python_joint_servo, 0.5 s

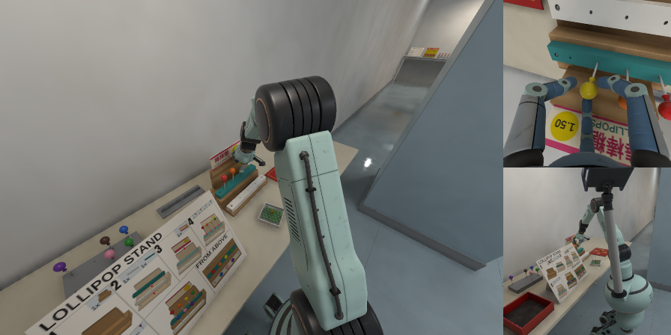R joints 33 21 99 21 26 -118, 505 -310 157, 42 -18 -89, 35 94 -3, 37, tips 0 -26 146, 23 13 146, -23 13 146. Torso joints 232. Base. Camera 32 146 670, 52 -58 -63, -75 -67 0
arm.servo_j([0.576, 0.358, 1.737, 0.360, 0.457, -2.058])
arm.gripper.move(0.037)
arm.move_thumb(0.000, -0.026, 0.146)
arm.move_index(0.023, 0.013, 0.146)
arm.move_middle(-0.023, 0.013, 0.146)
torso.move(0.232)
base.move(0.000, 0.000, 0.000)

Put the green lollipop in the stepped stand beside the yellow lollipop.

arm.servo_j([0.573, 0.208, 1.696, 0.289, 0.646, -2.018])
arm.move_thumb(0.000, -0.027, 0.146)
arm.move_index(0.022, 0.013, 0.146)
